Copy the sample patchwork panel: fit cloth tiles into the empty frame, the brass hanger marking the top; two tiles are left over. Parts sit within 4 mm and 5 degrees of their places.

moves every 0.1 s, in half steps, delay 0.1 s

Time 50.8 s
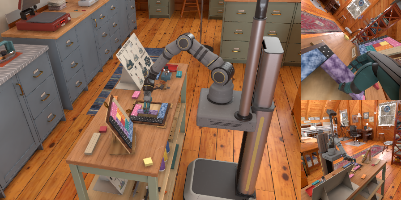C533 R482737590493596475480474406035t512512605i518559605m503559606e540641615

R499512501
R500518500
R500520500
R500520500
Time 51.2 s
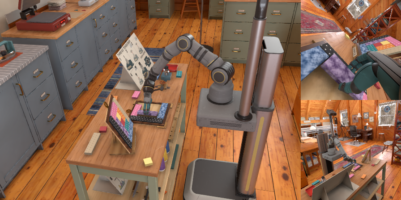C533 R482739590492596474480473406035t512512605i518559605m503559606e539642616

R500514500
R500510497
hold
hold
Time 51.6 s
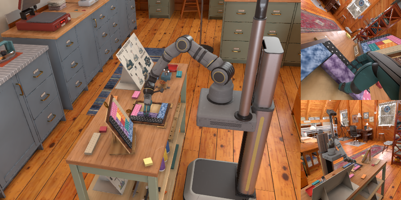C533 R482742590492596474480473406035t512512605i518559605m503559606e538644617

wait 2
Rt501508499i500496499m500496499
R501500501t501500500i500499500m500499500
Rt500499500i500501500m500501500
R501498501t500499500i500502500m500502500
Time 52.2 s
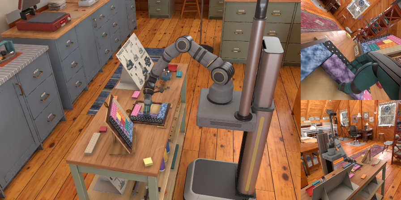C533 R482742590492596474480473406036t513511605i518559605m503559606e538644617

Rt500499500i500503500m500503500
R500496500t500498500i500503500m500503500
Rt500493500i500510500m500511500
R500494500t500489500i500514500m500515500
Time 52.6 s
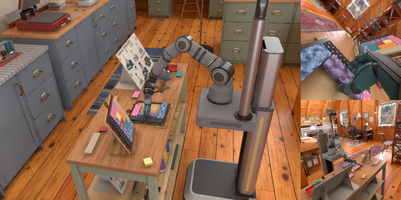C533 R482742590492596474480473406042t513509605i518563605m503563606e538644617

R500480500t500492500i500513500m500513499
R501464504t500497500
R511440517
R524428538
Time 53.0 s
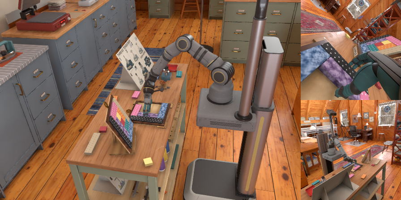C533 R482739590492596474480473406064t512500605i518577605m503577605e539642616

R544438568
R562462593
R571484609
R576494615
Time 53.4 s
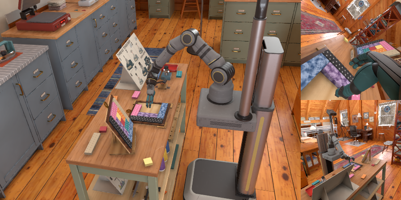C533 R489729599492596475480473406064t512501605i518578605m503578605e546635617

R576498615
R578500616
R578500616e524510535
R578500616e523516536
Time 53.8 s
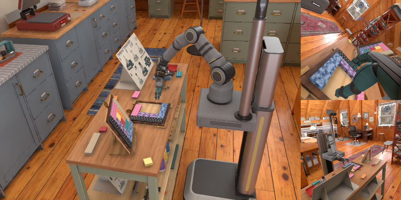C533 R502728619491596474480473406064t512501605i518578605m503578605e552634624

R576500615e521520538
R578500613500502500500e524524541
R574500609501514499500
R570500602506528497500
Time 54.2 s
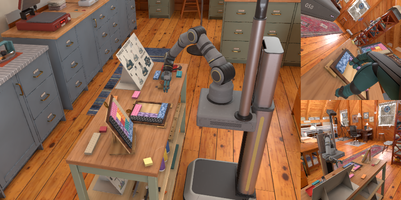C533 R515728638491596474480473406064t512501605i518578605m503578605e556637630

R566500594507540496500
R564500593507546496500
R563500592507546496500
R562500593507546496500
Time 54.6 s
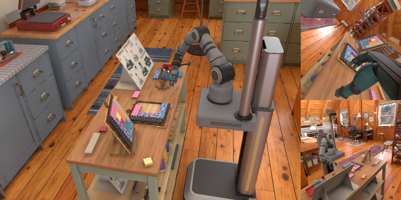C533 R527728655488597479461476411064t512501605i518578605m503578605e563638635

R562500593507546493500
R563500592507546493500
R563498592507548493500
R563498592506548495500
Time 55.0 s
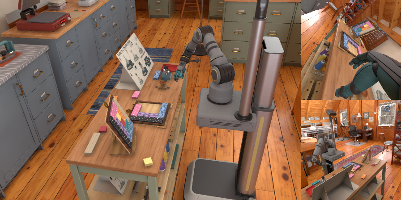C533 R537728671487598486438481424064t512501605i518578605m503578605e569640639

R562498593505548493500
R560500594505546493500
R559500596506546492500
R554500597506546492500
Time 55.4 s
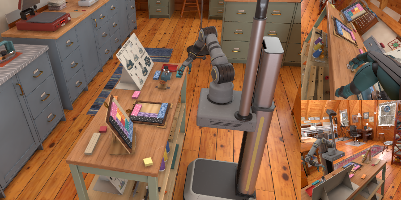C533 R548728687488599492418486444064t512501605i518578605m503578605e576643643

R544500601503546492500
R530498603503546492500
R495500597503546492500
R460500586503548492500
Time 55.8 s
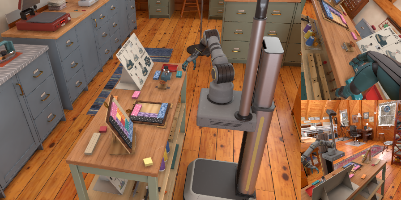C533 R557728704491600497406491468064t512501605i518578605m503578605e580650647

R425506564503548492500
R408514545502546493500
R411530528502542493500e449508492
R429544517500538494500
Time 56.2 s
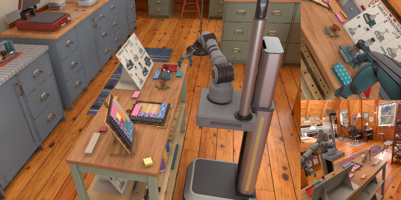C533 R548729717496600500400496495064t512501605i518578605m503578605e577655649

R454550510500530494500
R476544503502522496500
R489528500500512497500
R496514498501506499500
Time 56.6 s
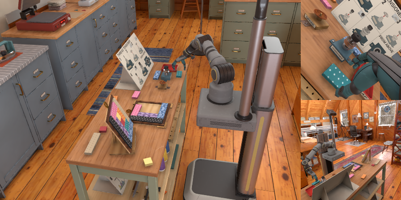C533 R539737719500600500401500514064t512501605i518578605m503578605e571658648

hold
hold
R499498499500500500500
hold
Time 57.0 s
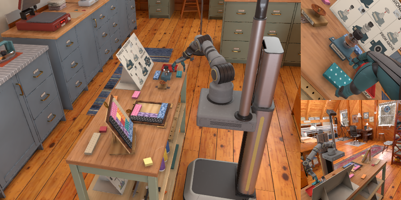C533 R539738719500600500401500517064t512501605i518578605m503578605e570657648

R499506499t500504500i500496500m500495500
R499520499
R499530499i500496500m500495500
R499532499t500503500i500495500m500495500
R500526500t500503500m500495500
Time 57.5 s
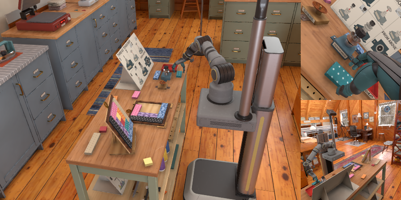C533 R538742719500600500401500517056t513504605i518573605m503573605e570659648

R500516500t500503500i500495500m500495500
R500508500t500503500i500495500m500495500
Rt500504500i500495500m500495500
R499500499i500495500m500495500
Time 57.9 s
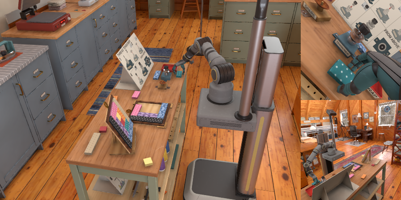C533 R539745719500600500401500517047t513508605i518567605m503567605e571661649

Rt500504500i500495500m500495500
Rt500504500i500495500m500495500
Rt500504500i500495500m500495500
Rt500499500i500494500m501500500
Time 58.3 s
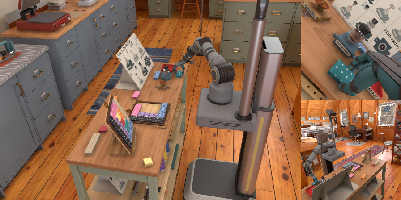C533 R539745719500600500401500517038t513511605i518562605m503561605e571661649

Rt500503500i500498500m500499500
Rt500509499i500496499m500498499
Rt501516498i500494498m500496499
R500496500i500492498
R500482500t501516498i500490498m500494499
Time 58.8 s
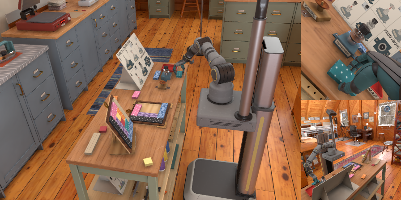C533 R539745719500600500401500517035t512512605i518560605m503560605e571661649

R500462497
R505434490499500499500t501515497i499490498
R512412478499500496500
R527414450499502496500
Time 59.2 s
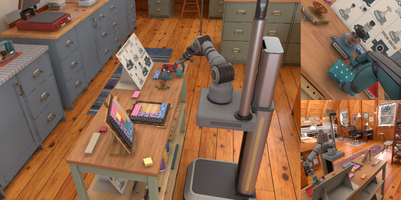C533 R539738718500600500401500517035t513513605i518560605m503560606e570654647

R540430422499502493500
R542458395499502493500
R534478381499500493500e501402428
R511492370496500493500
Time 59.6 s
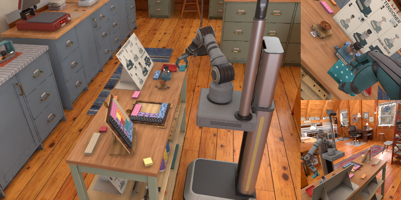C533 R545727708503600500402503518035t513513604i518560605m503560606e571639639

R487498368496500493500
R464500370496500493500
R448500373497500491500
R437500379497502491500
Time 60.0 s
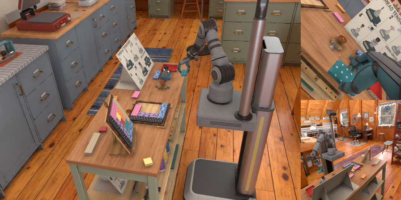C533 R544726686507600499402507518035t513513604i518560605m503560606e571626626

R432500383
R428500384497502494500
R428500387497500494500
R427500385496500493500
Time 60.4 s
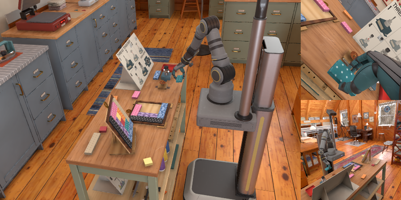C533 R533726666511599498403511520035t513513604i518560605m503560606e570619615

R428500387497500491500
R425500387499502493500
R425500387497502494500
R425500387497502494500
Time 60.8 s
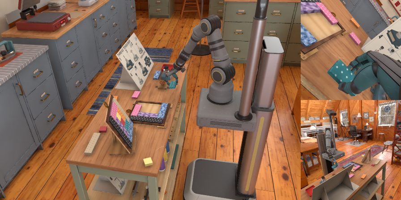C533 R521726647515599497403516520035t513513604i518560605m503560606e569616606

R426500388497500494500
R426498388497500494500
R426500388497502494500
R426502388497502494500
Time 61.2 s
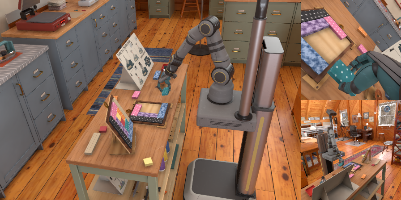C533 R508726628519598496404519520035t513513604i518560605m503560606e566615599

R428506390499502496500
R437524403499502496500
R451540423499502496500
R469550452
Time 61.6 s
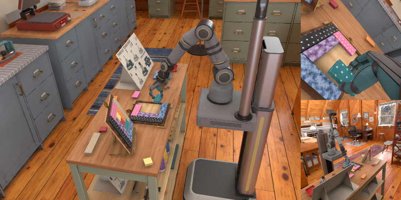C533 R496728609522597495405523521035t513513604i518560605m503560606e559617589

R484548477497500497500
R495532491499500499500
hold
hold
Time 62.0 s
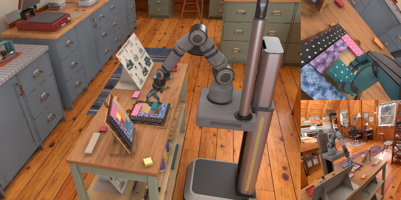C533 R492736603525597494406525521035t513513604i518560605m503560606e551621588

hold
R500500503
hold
R501504501
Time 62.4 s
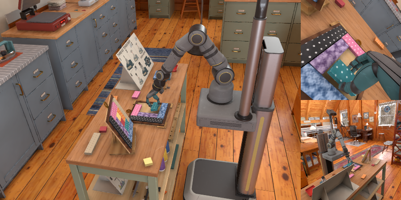C533 R492736603524597494406525521035t513513604i518560605m503560606e551621588

R501510501503498500500
R503516500504498499500t500515498m501494498
R501522501
R500524500
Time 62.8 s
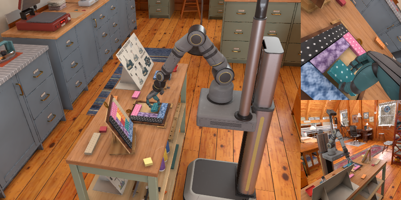C533 R493738603525597496405525521035t512513604i518560605m504560606e550622588

R501522499
R501516499
R503510497
R503506497
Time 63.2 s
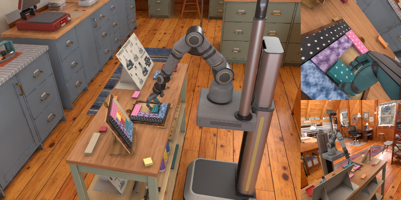C533 R493742603525597496405525521035t512512605i518559605m504560605e547624589

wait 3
Rt500508499i500495499m500497499
R500500500t501500500i500499500m500499500
Rt500499500i500501500m500501500
R500498500t500499500i500502500m500502500
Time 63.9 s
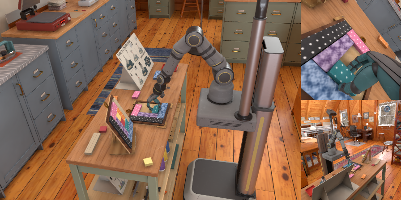C533 R493742602525597496405525521037t512511605i518560606m504560606e547624590

Rt500499500i500503500m500503500
R501496501t500498500i500503500m500503500
R501496501t500493500i500510500m500510500
R500494503t500489500i500515500m500514500
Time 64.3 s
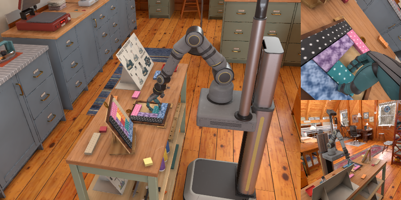C533 R493742602525597496405525521045t512508605i518565606m504565606e547624589

R499482501500498500500t500492500m500512500
R499468499500494500500t500497500
R499450490500484500500
R499438482500472503500
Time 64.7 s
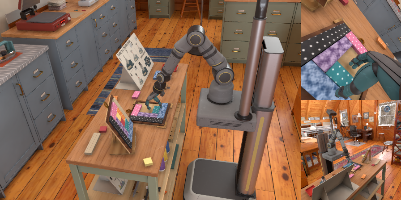C533 R493739602525597497405525519064t512501605i518577606m504577606e549623588

R497440462500462506500
R497452440500458506500
R494470423500456506500
R493484413498454504500
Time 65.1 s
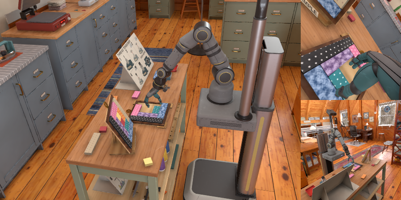C533 R493729595522598502402522499064t512501605i518577606m504577606e556618588

R493494411498454504500
R492498409497454506500
R492500409497454506500e493506498
R493498411497454506500e487508498
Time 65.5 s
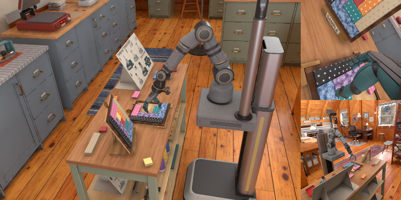C533 R491728580518598507406519472064t512501605i518577606m504577606e558617588

R495498409496452504500e485508498
R495498409496452504500
R492500409496454504500
R493500411496454504500
